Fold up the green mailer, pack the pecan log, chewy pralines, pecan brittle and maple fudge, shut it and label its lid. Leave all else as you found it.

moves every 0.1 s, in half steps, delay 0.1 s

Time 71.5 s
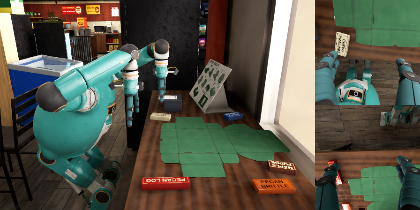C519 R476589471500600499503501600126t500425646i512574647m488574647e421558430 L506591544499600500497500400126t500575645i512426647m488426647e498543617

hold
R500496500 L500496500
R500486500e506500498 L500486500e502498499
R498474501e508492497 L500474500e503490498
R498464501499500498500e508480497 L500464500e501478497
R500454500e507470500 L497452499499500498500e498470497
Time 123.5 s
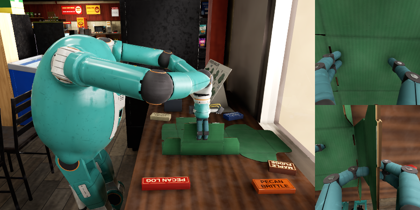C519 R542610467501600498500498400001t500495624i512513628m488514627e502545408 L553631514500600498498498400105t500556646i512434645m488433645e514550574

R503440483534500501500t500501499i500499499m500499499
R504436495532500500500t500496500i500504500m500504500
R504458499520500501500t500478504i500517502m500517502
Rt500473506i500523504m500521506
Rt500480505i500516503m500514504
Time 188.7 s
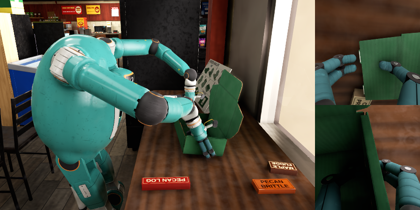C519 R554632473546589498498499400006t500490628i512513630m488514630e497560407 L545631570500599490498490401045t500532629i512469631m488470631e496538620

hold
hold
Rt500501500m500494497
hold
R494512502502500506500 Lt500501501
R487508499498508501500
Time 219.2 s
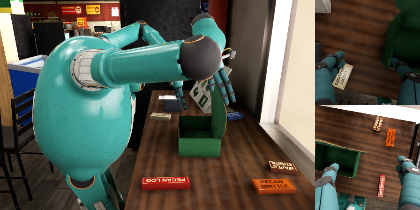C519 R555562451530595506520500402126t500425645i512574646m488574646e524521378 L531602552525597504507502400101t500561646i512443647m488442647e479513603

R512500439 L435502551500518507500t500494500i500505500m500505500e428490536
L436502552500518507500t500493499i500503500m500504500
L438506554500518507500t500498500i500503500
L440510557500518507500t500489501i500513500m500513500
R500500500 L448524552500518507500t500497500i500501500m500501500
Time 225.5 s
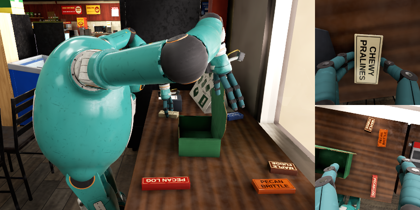C519 R557562441530595506520500402126t500425645i512574646m488574646e515521368 L517630585514599497474500403051t500534645i512466647m488466647e460523616

hold
hold
L498462501
L497426495500498500500
L493408476500496500500
L485416452500494500500
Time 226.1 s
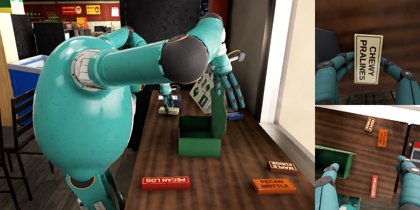C519 R557562441530595506520500402126t500425645i512574646m488574646e515521368 L517622585514599497475500403051t500534645i512466647m488466647e456519617

L480440427500494500500e502472492
L481464407500494500500e532480483
L501474401499494503500e561486476
L525472404498494501500e579488466
L544472405498494501500e591488456
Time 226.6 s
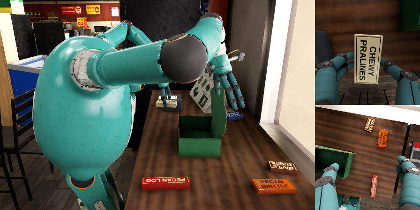C519 R557562441530595506520500402126t500425645i512574646m488574646e515520368 L513607565514599498481501402051t500534645i512466647m488466647e460512613

L554470408500494500500e590488447
L557468409499494498500e584488439
L557472409499494498500e581488434
L558476410498494501500e577492429
L559476409500494500500
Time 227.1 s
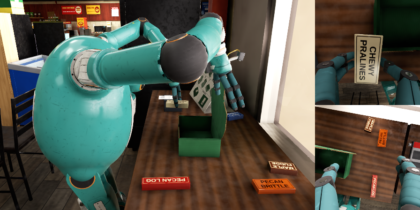C519 R557562441530595506520499402126t500425645i512574646m488574646e515521368 L527599540514599498486500401051t500534645i512466647m488466647e483509599

L558482408499494498500
L555496410499492498500
L548528424
L537552441500496500500
L520542469500496500500
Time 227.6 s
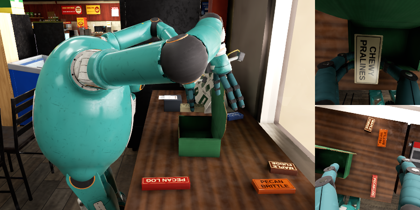C519 R557562441530595506520499402126t500425645i512574646m488574646e515521368 L542598516514599499492500400051t500534645i512466647m488466647e501511578

L508514490499498498500
hold
hold
L498528501
L498558501e510528491
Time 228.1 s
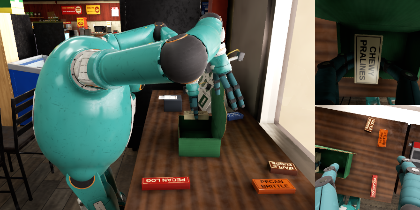C519 R557562441530595506520499402126t500425645i512574646m488574646e515521368 L544604512514599499494500400051t500534645i512466647m488466647e504515573

L498572501e514536488
L501570502
L500568500
L500558500
L500546500
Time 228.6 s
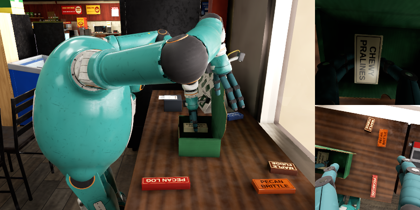C519 R557562441530595506520500402126t500425645i512574646m488574646e515521368 L544621512514599499494500400051t500534645i512466647m488466647e507525571

L500534500t500493499i500505499m500505499
L500518500t500498500i500502500m500502500
Lt500501500i500499500m500499500
Lt500502500i500498500m500498500
Lt500503500i500497500m500497500
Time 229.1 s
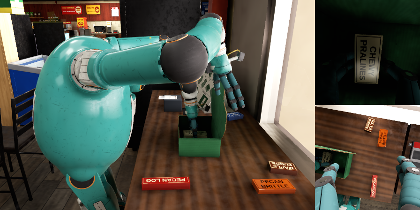C519 R557562441530595506520500402126t500425645i512574646m488574646e515521368 L544629513514599499494500400053t500535646i512465647m488465647e508531570

Lt500504500i500496500m500496500
Lt500506500i500494500m500494500
hold
Li500497500m500497500
hold
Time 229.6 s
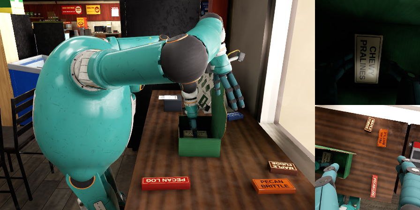C519 R557562441530595506520500402126t500425645i512574646m488574646e515521368 L544629513514599499494500400065t500541646i512459647m488459647e508530570

hold
hold
R538516492500506500500t500509500i500491500m500491500 L500462500
R577530482500512500500t500513500i500487500m500488500 L500422500
R596540471500516500500t500512500i500488500m500488500 L502398499
R597542466500516500500t500509500i500489500m500489500 L498394501e482430512
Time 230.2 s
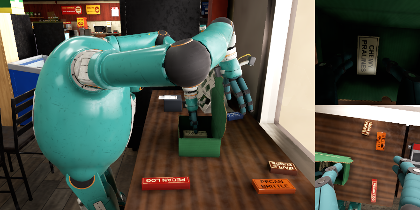C519 R568566439530595504514500401112t500435646i512564647m488564647e517523369 L544618513515599499494500400067t500543646i512459647m488459647e507525571

R593548474500516500500t500506500i500488500m500489500 L489396512e473430521
R590556487500516500500t500506500i500488500m500489500 L477408527
R590564505499516498500t500506500i500496500m500496500 L460446556
R584570518499516498500t500507500i500495500m500496500 L444490578
R579572528499514498500t500507500m500496500 L441516591
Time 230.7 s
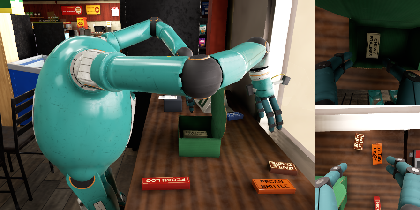C519 R593581435529596500499500400089t500445646i512550647m488551647e525531378 L538597521515599499494500400067t500543646i512459647m488459647e499509580

R574572535499514498500t500504501i500492500m500492500 L446522592e438500573
R568576536499516498500t500499500i500499500m500498500 L477510591
R562582535501516497500t500502500 L507490589
R555592531501516497500t500511499i500493499m500492499 L507466592
R540598524501514497500t500502500i500501500m500501500 L493454587
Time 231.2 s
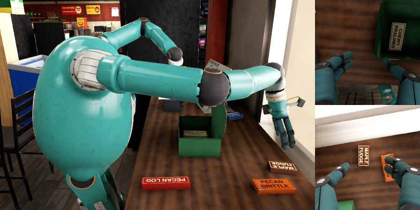C519 R611602444528596496485500401079t500450646i512546647m488547647e535543397 L531598546514599499494500400067t500543646i512459647m488459647e482509599

R521592513499510498500t500499500 L492466553
R508582504
R503550501501502497500m500502500
hold
R500498500
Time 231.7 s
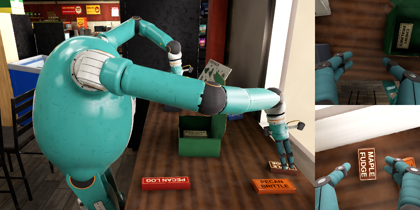C519 R615622447528596494479500402078t500452646i512547647m488547647e537553409 L530592555514599499494500400067t500543646i512459647m488459647e472507606

L498500501
hold
hold
R499522503500498500500t500502500i500499500m500499500
R498540504t500505500i500496500m500496500
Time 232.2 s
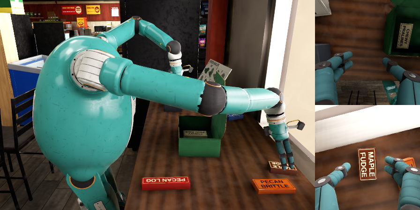C519 R615622447529596494479500402078t500452646i512547647m488547647e537553408 L530592555514599499494500400067t500543646i512459647m488459647e472507606

R498540504i500495500m500495500
R501526502i500495500m500495500
R500514500t500503500i500496500m500496500
Ri500498500m500498500
Rt500506499i500495499m500496499
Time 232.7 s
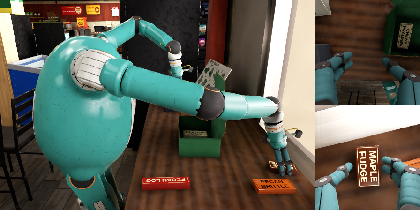C519 R615630447529596495480501402067t500457646i512541647m488541647e537557410 L530592555514599499494500400067t500543646i512459647m488459647e472507606

Ri500495500m500495500
Rt500505500i500495500m500495500
Rt500505500i500495500m500495500
Rt500505500i500495500m500495500
Rt500505500i500495500m500495500
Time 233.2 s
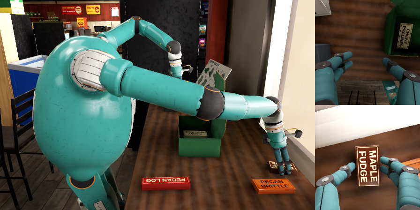C519 R615630447529596494480500402054t500464645i512535646m488535646e537557410 L530592555514599499494500400067t500543646i512459647m488459647e472507606

Rt500505500i500495500m500495500
Rt500501500i500499500m500499500
Rt500504499i500498499m500498499
Rt500507498i500495499m500495499
Rt500509498i500493499m500493499
hold
Rt500509498i500493499m500493499
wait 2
R500462500
R494424499
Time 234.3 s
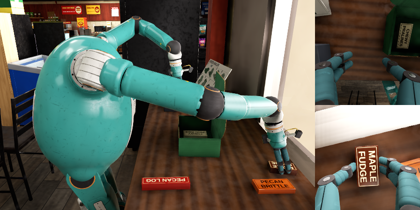C519 R615629447529596494480500402047t500468645i512532646m488532646e537557410 L530592555514599499494500400067t500543646i512459647m488459647e472507606

R478404488500498500500
R455410480
R437418470500498500500
R427426467501496502500
R419434463
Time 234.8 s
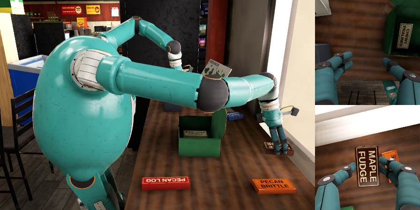C519 R604606442530595494482500402047t500468645i512532646m488532646e534546395 L530592555514599499494500400067t500543646i512459647m488459647e472507606

R418436461501498502500
R416442460
R414444462499498503500
R410448467499496503500
R407450473
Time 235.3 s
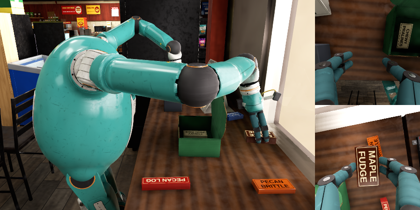C519 R582589432529595495484500401047t500468645i512532646m488532646e523535374 L530592555514599499494500400067t500543646i512459647m488459647e472507606

R404456483501498502500
R398462496501496502500e453458462
R399478518e472470480
R404496540e498490501
R421516565499498503500e533512528
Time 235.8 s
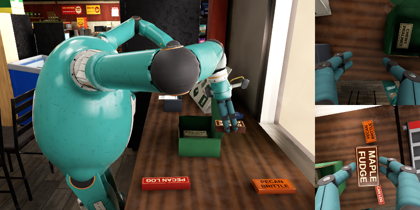C519 R558580430530595496487500401047t500468645i512532646m488532646e511525363 L530592555514599499494500400067t500543646i512459647m488459647e472507606

R435526582500496500500
R450534594
R462530601501496502500
R475524606
R489518606
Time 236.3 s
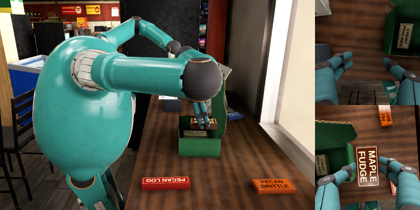C519 R541587454529596497490500401047t500468645i512532646m488532646e526533378 L530592555514599499494500400067t500543646i512459647m488459647e472507606

R500512608500496500500
R510510609
R517516607500496500500
R517530600
R515556579502496499500
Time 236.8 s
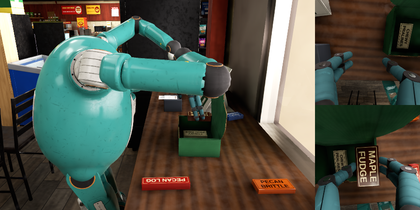C519 R542592483529596497492500400047t500468645i512532646m488532646e539540408 L530592555514599499494500400067t500543646i512459647m488459647e472507606

R510574554
R505552525
R502518506
hold
hold
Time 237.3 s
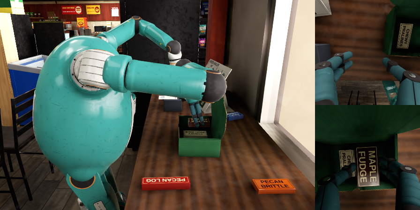C519 R544603493529596499494500400047t500468645i512532646m488532646e540548420 L530592555514599499494500400067t500543646i512459647m488459647e472507606

R500500500
hold
R500516500
R497544499499502498500
R496566498
R499570498500502500500
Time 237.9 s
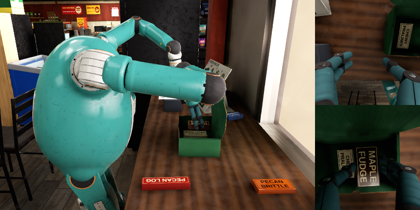C519 R543608493529596498493500400047t500468645i512532646m488532646e539550420 L530592555514599499494500400067t500543646i512459647m488459647e472507606

R501568497
R500564500500500500500
R500554500
R500540500
R500526500t500504500i500496500m500497500
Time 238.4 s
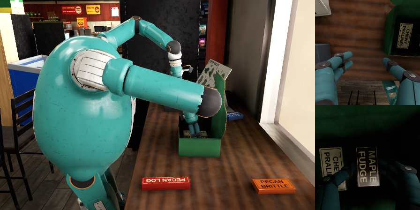C519 R543625493529596498492500400047t500468645i512532646m488532646e537560420 L530592555514599499494500400067t500543646i512459647m488459647e472507606

R499512498t500499500i500499500m500499500
Rt500498500i500502500m500502500
R500502500t500497500i500503500m500503500
Rt500497500i500504500m500504500
Rt500495500i500505500m500506500
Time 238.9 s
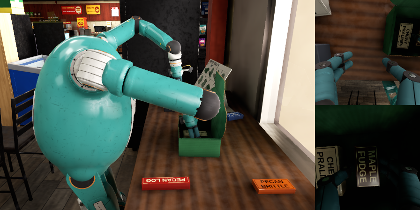C519 R543628493529596498492500400051t500465645i512533647m488533646e536561420 L530592555514599499494500400067t500543646i512459647m488459647e472507606

Rm500507500
Ri500503500m500507500
hold
Rt500499500m500501500
Rm500498500
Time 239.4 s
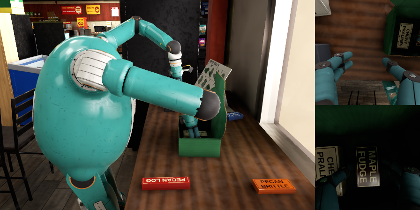C519 R543628493529596498492500400062t500461645i512538647m488541646e536562420 L530592555514599499494500400067t500543646i512459647m488459647e472507606

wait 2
R500464500t500491500i500509500m500508500e510474501
R500426500t500490500i500511500m500510500
R499402503i500509500
R500396500m500504500
R499396491499500503500
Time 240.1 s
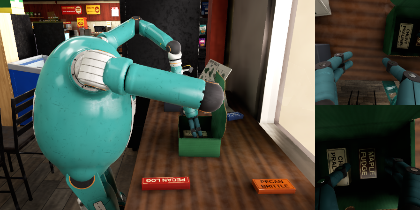C519 R543615493530595498492500400079t500452645i512547647m488548646e539554420 L530592555514599499494500400067t500543646i512459647m488459647e472507606

R496402476
R493426447501498504500
R492454416501498504500
R492478399499498506500
R492494395499498506500
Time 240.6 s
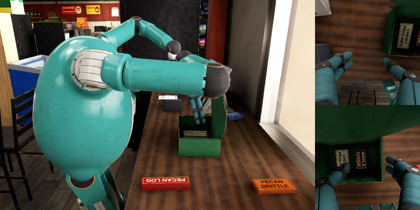C519 R542593482528596499493500400081t500450645i512549647m488549646e539541408 L530592555514599499494500400067t500543646i512459647m488459647e472507606

R497508396501498504500
R503516394499498503500
R515524396498496504500
R521532399499496506500
R530540405
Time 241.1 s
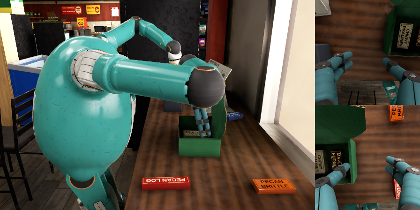C519 R543596454524597499496500400081t500450645i512549647m488549646e526538379 L530592555514599499494500400067t500543646i512459647m488459647e472507606

R538544409499498503500
R548544417501498504500
R560540424501498504500
R575530435499498503500
R587520446499498503500
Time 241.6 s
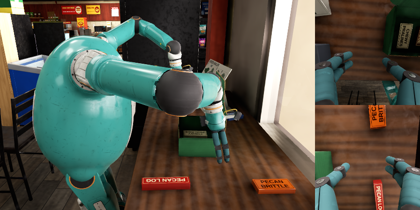C519 R554607430520598500498500400081t500450645i512549647m488549646e512536363 L530592555514599499494500400067t500543646i512459647m488459647e472507606

R598506463499498503500e521504520
R603494477499496503500
R604488490499496503500
R600500495501498504500
R593522495499498503500
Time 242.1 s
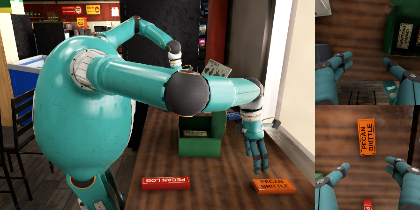C519 R580609422516599500501500400081t500450645i512549647m488549646e518539369 L530592555514599499494500400067t500543646i512459647m488459647e472507605

R576548495498498501500
R544568497
R515570497
R501546497
hold
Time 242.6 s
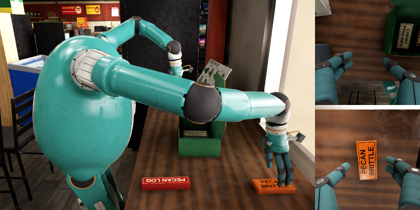C519 R596621421514599500502500400081t500450645i512549647m488549646e526548381 L530592555514599499494500400067t500543646i512459647m488459647e472507606

R500500500500500500500
hold
hold
R499516503t500503500i500496500m500496500
R499530503500498500500t500505500i500498500m500497500
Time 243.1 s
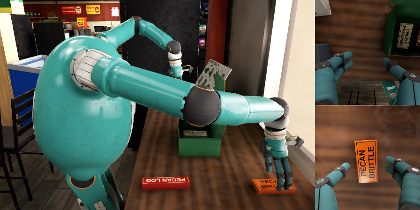C519 R596623421514599500502500400081t500450645i512549647m488549646e526549381 L530592555514599499494500400067t500543646i512459647m488459647e472507606

R498534501i500497500m500497500
R500524500t500504500i500495500m500495500
R500514500
Rt500499500i500498500m500498500
Rt500503500i500496500m500496500
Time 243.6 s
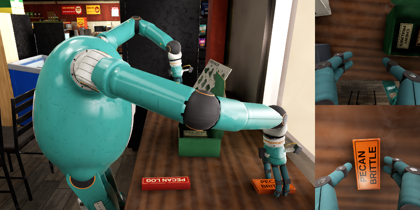C519 R596630421514599501503500400070t500456645i512543647m488543646e527552382 L530592555514599499494500400067t500543646i512459647m488459647e472507606

hold
Rt500505500i500495500m500495500
Rt500505500i500495500m500495500
Rt500505500i500495500m500495500
Rt500505500i500495500m500495500
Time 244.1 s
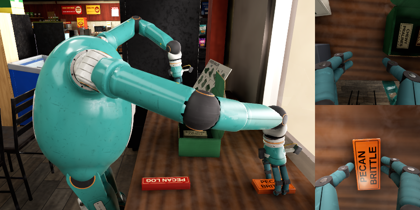C519 R596630422514599501503500400060t500461645i512538647m488537647e527552382 L530592555514599499494500400067t500543646i512459647m488459647e472507606

Rt500505500i500495500m500495500
Rt500505500i500495500m500495500
Rt500501500i500499500m500499500
Rt500505499i500497499m500497499
Rt500508499i500494499m500494499
Rt500509499i500493499
Rt500510499i500493499m500493499
Ri500492499m500492499
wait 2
R498462501500498500500
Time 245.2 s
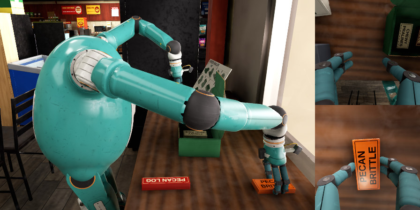C519 R596630422514599501503500400051t500466646i512534647m488534646e527552382 L530592555514599499494500400067t500543646i512459647m488459647e472507606

R497424502498492501500
R487400502498480504500
R468406502497470509500
R441420506497464509500
R419438509497462509500
